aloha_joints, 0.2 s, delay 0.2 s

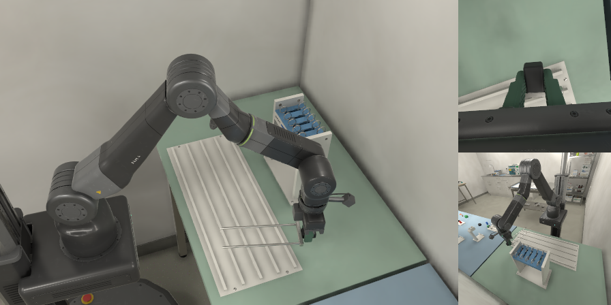R joints 10 52 71 0 57 2, 623 -167 89, 0 0 -100, -21 -98 0, 23. Torso joints 518. Base. Camera 242 -815 1142, 18 68 -72, 96 -26 -1
[0.179, 0.903, 1.243, 0.003, 0.994, 0.030, 0.21, 0.518, 0.000, 0.000, 0.000]

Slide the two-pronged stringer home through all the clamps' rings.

[0.204, 0.892, 1.147, 0.003, 1.099, 0.301, 0.00, 0.518, 0.000, 0.000, 0.000]
